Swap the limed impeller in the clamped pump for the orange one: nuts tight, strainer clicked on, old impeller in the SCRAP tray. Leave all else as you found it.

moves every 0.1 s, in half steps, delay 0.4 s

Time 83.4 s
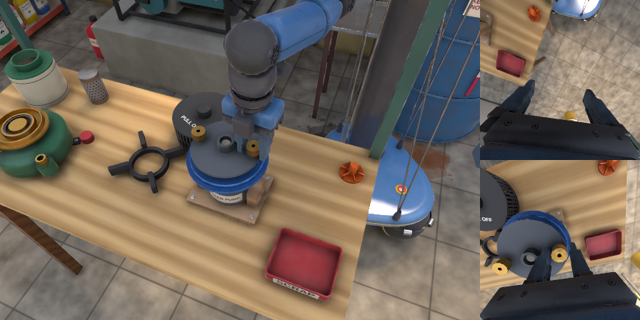C553 R501632356500600500583500445036e542591423 L590597320500600500599500485094e632563384

R501500501500610500500
R500502500500610500500
R500502500500610500500
R500500500500606500500
R501500501500568500500
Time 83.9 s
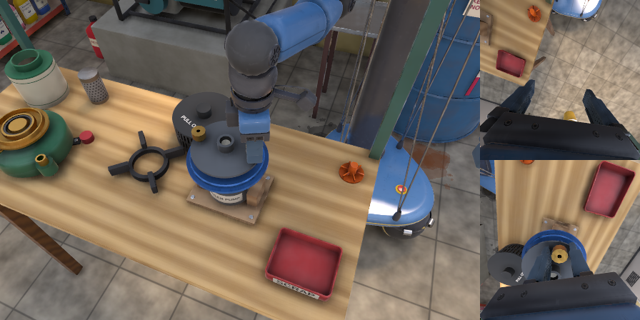C553 R501632356500600500494500400036e542591423 L590597320500600500599500485094e632563384

R501500501500526500500
hold
R500498500500500500464
hold
hold
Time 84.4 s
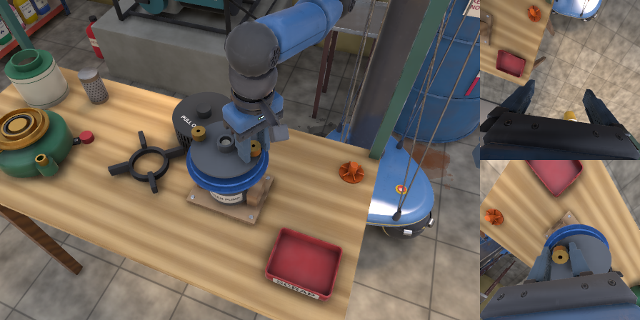C553 R501632356500600500417500444036e542591423 L590597320500600500599500485094e632563384

hold
hold
hold
hold
hold
R501498501500452500500
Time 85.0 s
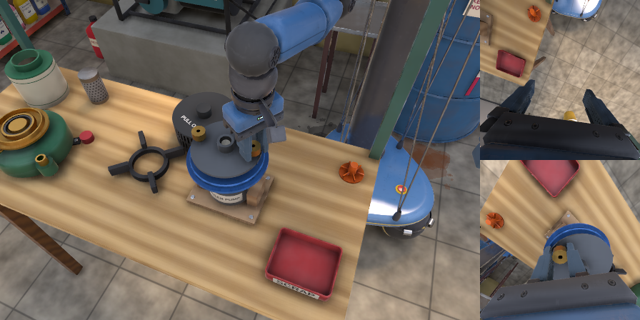C553 R501632356500600500416500446027e542591422 L590597320500600500599500485094e632563384

R503498500500406500500
R503498500500392500500
R503498500500390500500
R501496501500390500500
R501496501500390500500
R501496501500390500500
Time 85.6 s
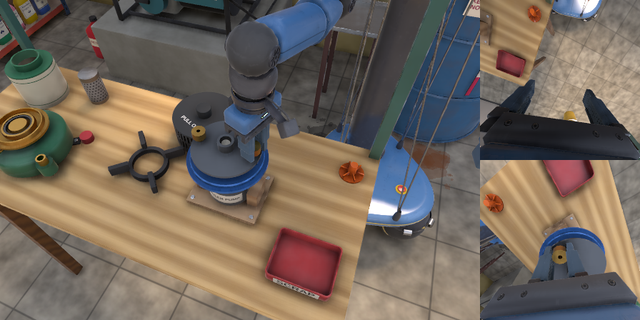C553 R501632356500600500440500420026e542591423 L590597320500600500599500485094e632563384

R501496501500390500500
R500494500500390500500
R500494500500390500500
R501494499500390500500
R501492499500390500500
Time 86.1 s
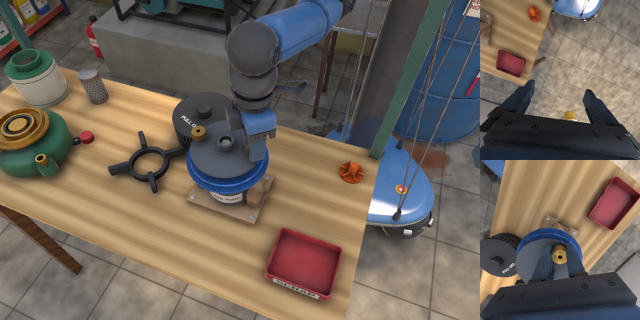C553 R501632356500600500538500407026e542592423 L590597320500600500599500485094e632563384

R501492499500388500500
R501492499500388500500
R501492499500390500500
R501490499500390500500
R501490499500390500500
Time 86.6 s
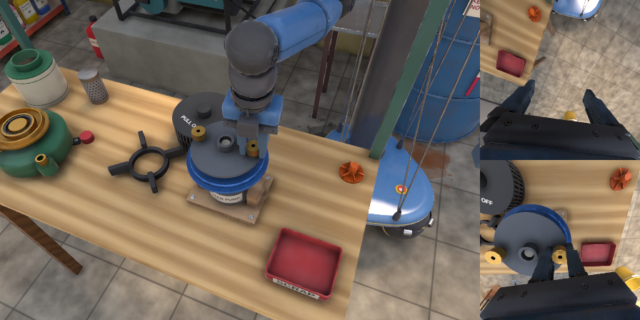C553 R501632357500600500599500486026e542592423 L590597320500600500599500485094e632563384

R501490499500390500500
R503490497500390500500
R501494499500390500500
R501496499499390499500
R501498499499390499500
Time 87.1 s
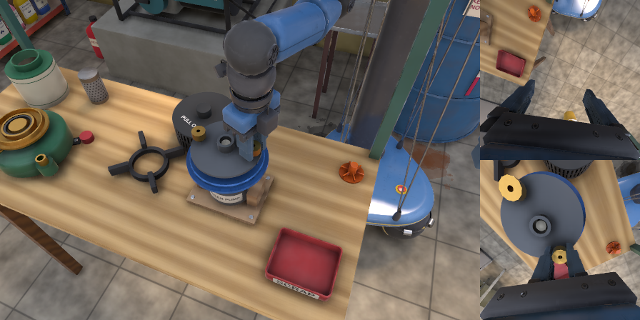C553 R500632356500600500562500579026e542592423 L590597320500600500599500485094e632563384

R501498499500390500500
R503498500500398500500
R503498500500436500500
R500498500500478500500
hold
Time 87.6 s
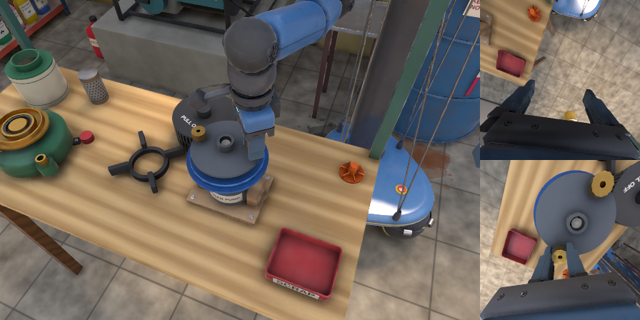C553 R501631356500600500463500593026e541591422 L590597320500600500599500485094e632563384

R500500500500500500500
hold
R501496501
R503494503500506500500
R515494517500530500500
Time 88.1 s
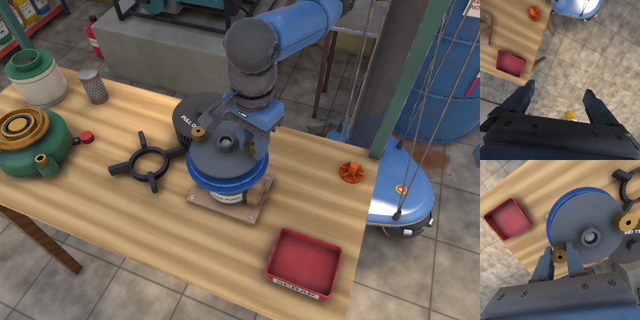C553 R501631356500600500423500564026e541591422 L590597320500600500599500485094e632563384

R531498532500556500500
R544510544499582501500
R551520554497598500500
R554528556499604499500
R554534554501606499500
R548544548503606497500
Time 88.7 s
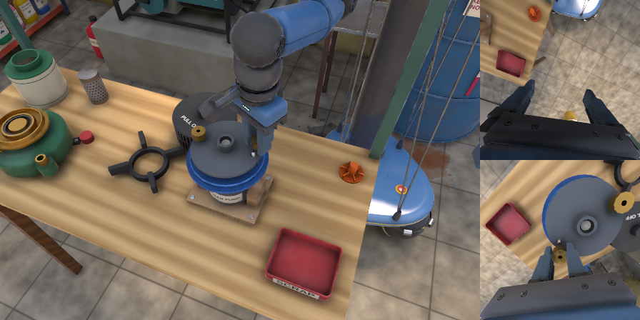C553 R504630359500600500439500579026e544593425 L590597320500600500599500485094e632563384

R544552544501606499500
R539558540501606499500
R534564534500606500500
R528570529500606500500
R522576523500606500500
